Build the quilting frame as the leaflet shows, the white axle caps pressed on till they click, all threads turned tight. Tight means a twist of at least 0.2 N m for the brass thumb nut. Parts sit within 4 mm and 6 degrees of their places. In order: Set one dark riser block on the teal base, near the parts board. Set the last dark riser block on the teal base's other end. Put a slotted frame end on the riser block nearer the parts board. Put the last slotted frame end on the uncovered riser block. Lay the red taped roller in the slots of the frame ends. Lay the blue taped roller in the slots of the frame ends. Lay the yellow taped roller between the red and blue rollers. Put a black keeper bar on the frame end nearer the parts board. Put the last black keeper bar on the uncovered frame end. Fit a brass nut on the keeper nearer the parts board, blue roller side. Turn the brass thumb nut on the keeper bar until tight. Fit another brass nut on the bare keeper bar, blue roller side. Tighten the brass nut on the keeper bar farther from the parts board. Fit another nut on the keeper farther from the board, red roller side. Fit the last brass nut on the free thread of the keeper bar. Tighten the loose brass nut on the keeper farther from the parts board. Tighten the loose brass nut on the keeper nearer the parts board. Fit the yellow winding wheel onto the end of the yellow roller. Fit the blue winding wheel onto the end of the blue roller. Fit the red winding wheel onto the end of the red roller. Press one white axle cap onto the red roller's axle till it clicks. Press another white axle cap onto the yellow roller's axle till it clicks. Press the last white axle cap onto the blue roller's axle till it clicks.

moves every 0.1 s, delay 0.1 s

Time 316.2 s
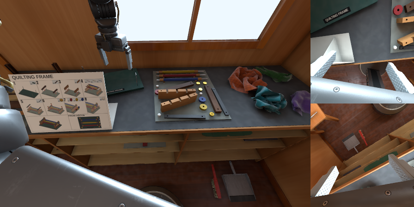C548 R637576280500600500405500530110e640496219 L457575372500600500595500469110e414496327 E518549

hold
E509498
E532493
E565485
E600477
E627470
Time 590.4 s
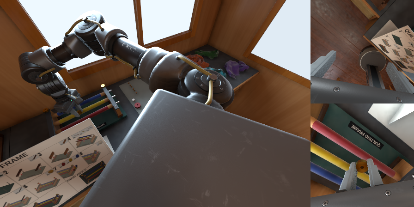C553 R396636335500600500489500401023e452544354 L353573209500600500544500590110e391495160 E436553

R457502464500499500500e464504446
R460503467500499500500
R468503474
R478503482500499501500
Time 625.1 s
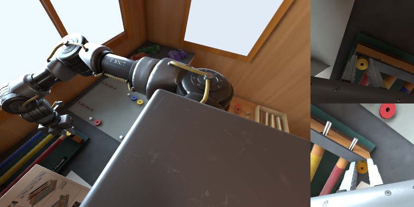C553 R391646312500600500598500518023e440553338 L350646237500600500409500542023e373544190 E436553

R501499498500557500500e499498499 L500499501500557499500
R500499498500557500500e499498498 L501499501500557499500
R500499498500557500500e501499499 L501499501500545500500
R500499498500557500500e500500499 L501499501500524500500
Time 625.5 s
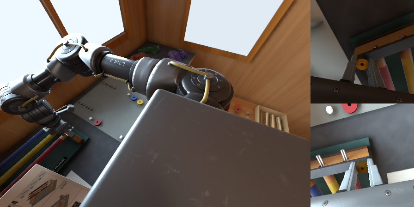C553 R391646312500600500582500443023e440553338 L350646238500600500465500594023e374540193 E436553

R500499498500557501500e499498500
R500499498500557501500e498497500
R499499498500557501500
R499499498500558501500e500506501
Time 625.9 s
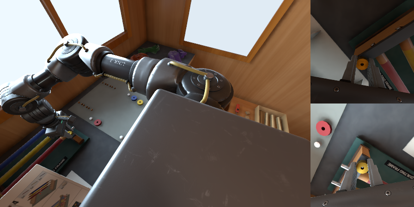C553 R391646312500600500508500400023e441553338 L350646238500600500477500597023e375539194 E436553

R499499499500558501500
R499499499500558501500
R499499499500545500500
R499499499500524500500
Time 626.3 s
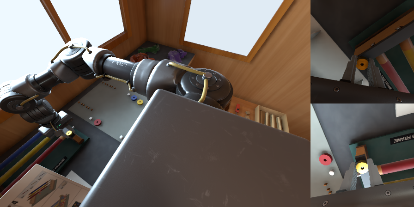C553 R391646312500600500443500418023e441557338 L350646238500600500477500597023e375539194 E436553

hold
hold
hold
R500499500500500500512 L501499501500500499512
hold
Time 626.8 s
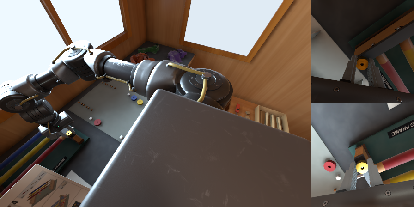C553 R391646312500600500433500426023e441558339 L350646238500600500477500597023e374539194 E436553

hold
hold
hold
hold
R500500499500488500500 L500500499500488500500
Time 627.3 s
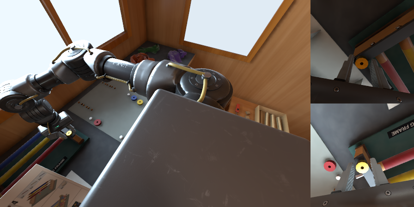C553 R391646312500600500433500426035e441558338 L350646238500600500477500597035e374539194 E436553

R500499499500467500500 L500500500500467500500
R500499500500450500500e498488498 L500500500500451501500
R500500500500444500500 L500500500500444501500
R500500500500444500500e497484496 L501500499500443500500
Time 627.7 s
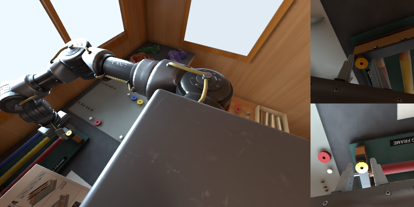C553 R391646312500600500474500403035e440555338 L350646238500600500436500576035e374542192 E436553

R500500500500443500500 L500500499500442500500
R500499500500442500500 L500500500500443500500
R501500499500442500500 L501500501500443500500
R500499500500443500500e498486497 L500499500500443500500
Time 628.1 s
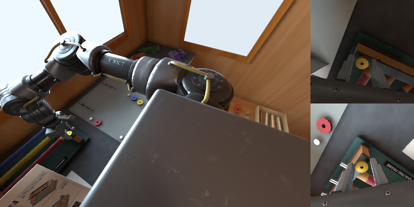C553 R391647312500600500541500409035e440551336 L350647238500600500402500518035e373547190 E436553

R500500501500443500500 L500500500500443500500
R500500500500443500500e497485492 L500500500500443500500
R500499499500442500500 L500500500499442500500
R501500500500443500500e499493497 L501500500499442500500e501504501
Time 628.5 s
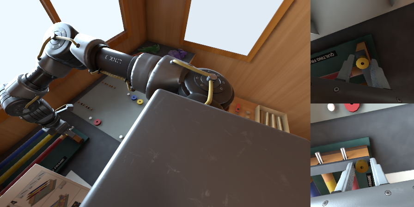C553 R391645312500600500593500465035e439544334 L350645238500600500418500443035e373551187 E436553

R501500500500443500500e500500500 L501500500500442500500e499499500
R500500501499443500500e501502501 L500499501500443501500e500497501
R500500501500443500500e500500500 L500500500500443500500e499501499
R500499500500443500500e500500501 L500500500500443500500e499500500
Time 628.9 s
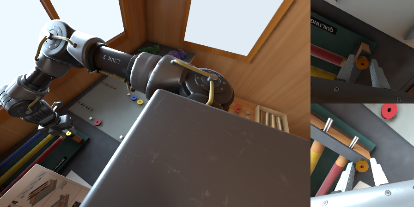C553 R391646312500600500587500549035e438543334 L350646238500600500491500400035e373553187 E436553

R500500499500442500500e500501500 L500500499500442500500e500501499
R500499500500442500500e500499500 L500500500499443500500e501500502
R501500501500442500500e500499500 L501500500500442500500e499499500
R501500500500443500500e500500500 L501500500500455500500
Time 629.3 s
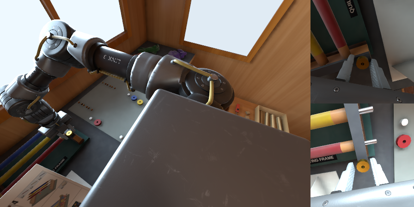C553 R391646312500600500535500594035e439543334 L350646238500600500557500418035e373553187 E436553

R500500500500444500500e500499500 L500499500500476500500
R500500499500443500500e500500500
R500500500500443500500e500501500
R500500500500443500500e500500500
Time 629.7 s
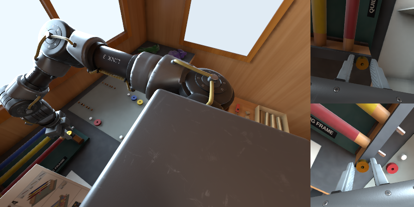C553 R391646312500600500450500587035e438543334 L350646238500600500585500448035e373553187 E436553

R500499500500443500500e500500500
R500500500500443500500e500501500
R500499500500443500500e500499500
R500500500500454500500
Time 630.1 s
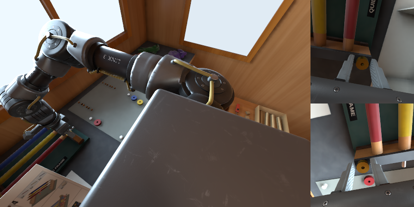C553 R391646312500600500404500526035e438543334 L350646238500600500585500447035e373553187 E436553

R500500500500475500500
hold
R501500500
hold
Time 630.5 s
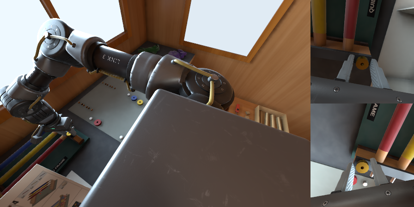C553 R391647312500600500400500494035e438542333 L350646238500600500585500447035e373554187 E436553

R500499500500501500465 L500500500500500500465
hold
R500500500
hold
hold
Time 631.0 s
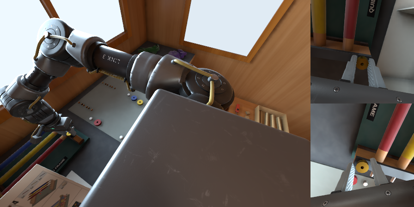C553 R391646312500600500400500495035e438542333 L350646238501600500585500447023e373554187 E436553

hold
hold
hold
R500500500500511500500 L500499500500512500500
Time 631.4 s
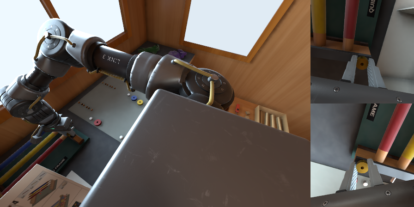C553 R391647312500600500400500495023e438542333 L350646238501600500585500447023e373554187 E436553

R500500500500532500500 L500499500500533500500
R500500500500550500500 L500499500500550500500e500486505
R501500500500557500500 L500499500500557500500
R501500500500557500500 L500499500500558500500
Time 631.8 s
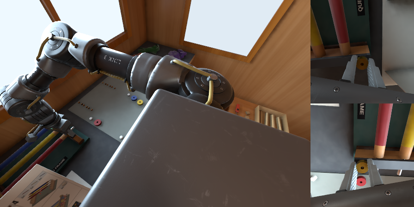C553 R391646312500600500405500532023e439545334 L350646238501600500560500420023e373551188 E436553

R501500500500558500500 L500499500500558500500
R501500499500557500500 L500499500500557500500
R501499499500557500500 L500499500501557500500
R501499499500558500500e502509504 L500499501501559500500e500493503
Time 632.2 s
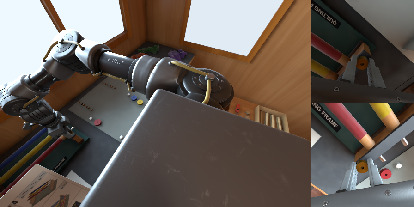C553 R390646312500600500464500593023e440552337 L350646238500600500476500403023e373545190 E436553

R501499499500557500500e501504502 L500499501500558500500e499499500
R501499499500557500500e501498500 L500499501500558500500
R501499499500557501500 L500499501500557500500e500500501
R501499498500558501500e500499500 L500499501500558499500e500502499
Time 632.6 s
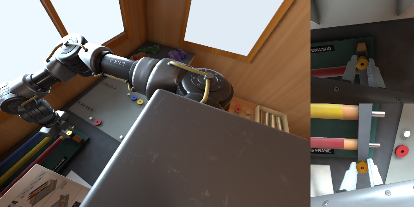C553 R391646312500600500541500591023e440553338 L350646238500600500414500449023e373544191 E436553

R501499498500558500500e500498499 L500499501500558499500
R501499498500557500500e500499499 L500499501501558499500e500499500
R501499498500556500500e500499500 L500499501501558499500e500500501
R501499498500556500500e500501500 L500499501501557499500e500501499
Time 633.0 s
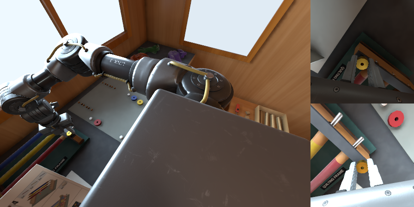C553 R391647312500600500590500543023e440553337 L350646237500600500401500517023e373544191 E436553

R501499498500557500500e500500500 L500499501500558500500
R501499498500558500500e499502500 L500499501500558500500
R500499498500557500500e500499499 L500499501500558499500
R500499498500558500500e499499499 L500499501500547499500
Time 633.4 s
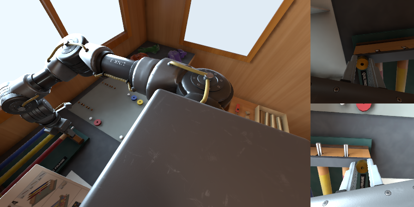C553 R391646312500600500595500468023e440553338 L350646237500600500442500581023e374542192 E436553

R500499498500557500500e499498499 L501499501500525500500
R500499498500557500500e498497499
R500499498500557500500e498498499
R500499498501557500500e498499497
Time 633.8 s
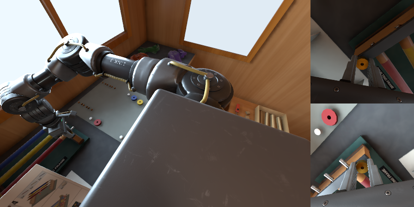C553 R391646312500600500535500406023e441553338 L350646238500600500481500598023e374539193 E436553

R499499499501557500500
R499499499500557500500e502508501
R499499499500557501500
R499499499500546501500
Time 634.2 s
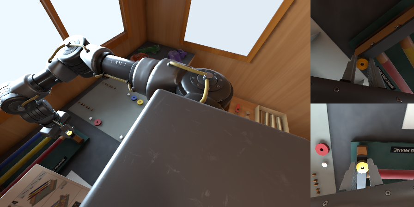C553 R391646312501600500458500409023e441556338 L350646238500600500481500598023e374539193 E436553

R500499499500525501500
hold
hold
hold
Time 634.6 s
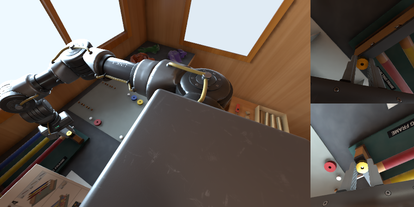C553 R391646312500600500431500427023e441557339 L350646238500600500481500598023e374539193 E436553

R500499499500500500512 L501499501500500500512
hold
hold
L500499499
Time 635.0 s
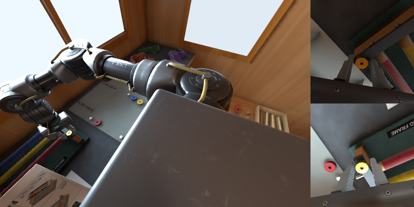C553 R391646312501600500431500427035e441557338 L350646238500600500481500598035e374539194 E436553

R500500501501488501500 L499500499500488500500
R500500501500467500500 L499500499500467500500
R500500500500450500500e498487498 L500500500500450500500
R500499500500443500500 L501500500500443500500
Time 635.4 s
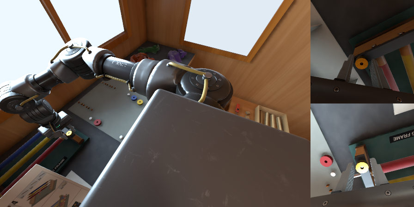C553 R391646312500600500463500407035e441555338 L350646238500600500447500585035e374542192 E436553

R500499500500443500500 L501500500500443500500
R500499500500443500500e496485497 L501500499500443500500
R500500500500443500500 L500500500500443500500
R500500500500443500500 L500500500500443500500
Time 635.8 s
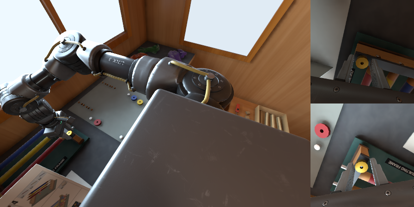C553 R391646312500600500530500405035e440551337 L350646238500600500405500532035e373546190 E436553

R501500500500443500500 L500500500500443500500
R500499500500443500500e497485492 L501500500500443500500
R500500500500442500500 L501500500499442500500
R500499500500443500500e498491495 L500500500499443500500e501508499
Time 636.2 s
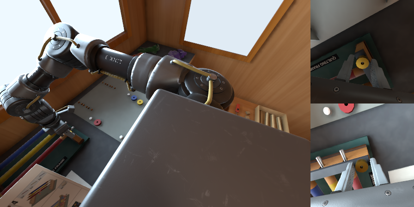C553 R391646312500600500593500464035e439544334 L350646238500600500416500446035e373552187 E436553

R501499500500444500500e500499500 L500500500500444500500e499502500
R501500501500444500500 L500500500500444501500
R501501501500443500500e500500500 L501500500500443500500e499500499
R500500500500442500500e500502501 L500500500500442500500e500498500
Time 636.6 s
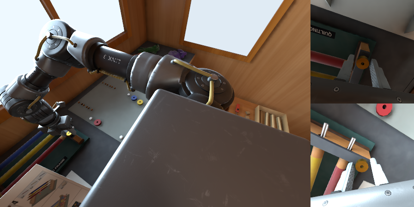C553 R391646312500600500595500530035e438543334 L350646238500600500469500405035e373553187 E436553

R500500499500443500500 L500499500500443500500
R500499500500443500500e500499500 L500499500499443500500e501499502
R500499500500443500500e500501500 L501500500499443500500
R500500500500442500500e500502501 L500499500500442500500e499497500
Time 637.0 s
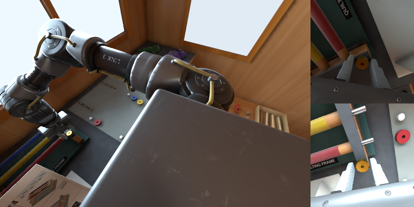C553 R391646312500600500547500588035e438543334 L350646238500600500544500410035e373554187 E436553

R500500501500442500500e500500500 L501500500500442500500e500500499
R500500500500442500500e500501501 L499499500500442500500e499497501
R500500499500442500500 L500500500500442500500e499501501
R501500500500443500500e500500500 L500500500500443500500e500500499
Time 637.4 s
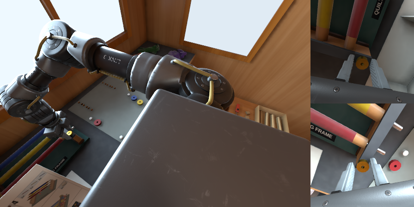C553 R391646312500600500469500595035e438543334 L350646238500600500595500469035e373553187 E436553

R500499500500443500500e500499500 L501500500500455500500
R501500500500444500500e500501500 L501500499499476500500
R500500500500442500500e500499500
R500500500500443500500e500501500 L500500500500499500500
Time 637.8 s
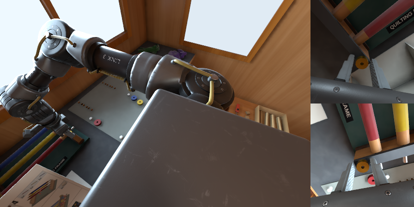C553 R391646312500600500411500546035e438543333 L350646238500600500598500519035e373554187 E436553

R500500500500455500500e500502500
R500500500500475500500
hold
hold
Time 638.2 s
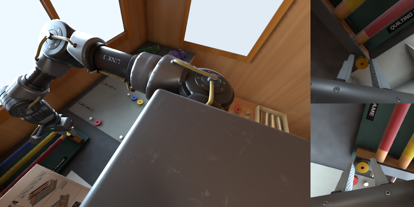C553 R391646312500600500400500496035e438543334 L350646238500600500598500519035e373554187 E436553

R500499500
R500499500500500500465 L500499500500500500465
hold
hold
hold
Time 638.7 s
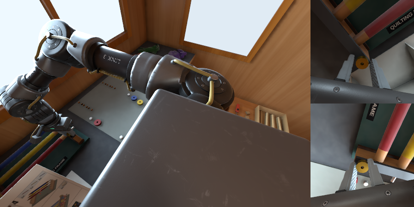C553 R391646312500600500400500496023e438543334 L350646238500600500598500519031e373554187 E436553

hold
hold
R500500500500512500500 L500500500500512500500
R500500500500534500500 L500500500500533500500
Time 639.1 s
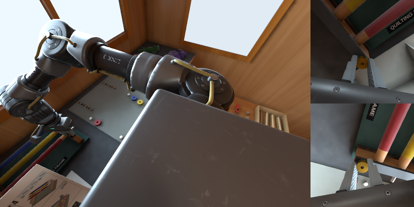C553 R391646312500600500400500497023e439543334 L350646238500600500598500518023e373554187 E436553

R500500500500551500500 L500500500500549500500e500486505
R501500500500558500500 L500500500500556500500
R501500500500560500500 L500500500500558500500
R501500500500560500500 L500500500500557500500
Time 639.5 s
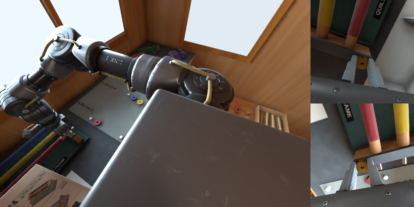C553 R390646312500600500420500560023e439547335 L350646238500600500589500455023e373550188 E436553

R501500499500560500500 L500500500500557500500
R501500499500559500500 L500500500500556500500
R501500499500559500500e502507502 L500500500500557500500
R501500499500560500500e501499501 L500500500500558499500e500496504
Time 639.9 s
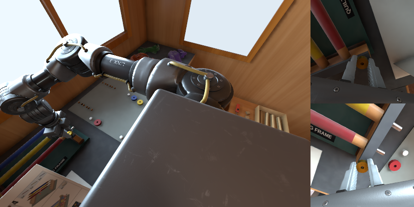C553 R390646312500600500490500599023e440553337 L350646238500600500532500405023e373545190 E436553

R501500499500559501500e501498501 L500500500500558499500e501500502
R501500498500559500500e501498501 L500500501500557499500e499502501
R501500498500560500500e501501500 L500500501500558500500
R501500498500559500500e500499500 L500500501500557500500e499501500
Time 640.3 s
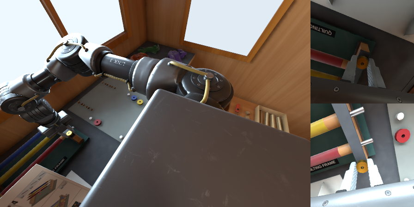C553 R390646312500600500573500569023e440553338 L350646238500600500447500415023e373544191 E436553

R501500498500559500500e500498499 L500500501500558500500
R501500498500559500500 L500500501500557500500e500500501
R501500498500559500500e500500500 L500500501500557499500e499502499
R501499498500560500500e501499500 L500500501500557499500
